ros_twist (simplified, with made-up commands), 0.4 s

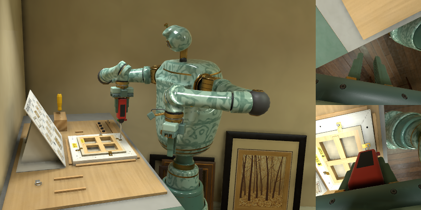R 342 -117 1079, 1 1 -100, -99 12 -1, 42. L 365 398 1044, 0 0 -100, -77 -63 0, 24. Base. Camera 944 1240 1450, -50 -83 -22, -86 51 5

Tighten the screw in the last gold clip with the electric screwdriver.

right_twist: {linear: {x: 0.009, y: -0.012, z: 0.021}, angular: {x: 0.00, y: 0.00, z: 0.00}}
right_gripper: {position: 0.032}
left_twist: {linear: {x: 0.000, y: 0.000, z: 0.000}, angular: {x: 0.00, y: 0.00, z: 0.00}}
left_gripper: {position: 0.024}
cmd_vel: {linear: {x: 0.000, y: 0.000}, angular: {z: 0.000}}
